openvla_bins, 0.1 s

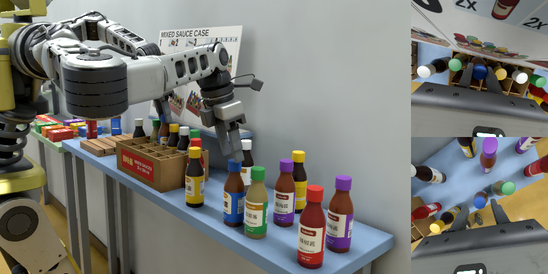R 58 35 828, 24 92 32, 39 21 -89, 50. L -131 -62 1235, 20 90 38, 62 18 -76, 29. Base. Camera 390, 0 -97 -23

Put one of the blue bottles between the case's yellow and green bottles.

129 134 130 128 128 128 115 128 133 129 128 128 128 0 128 128 128
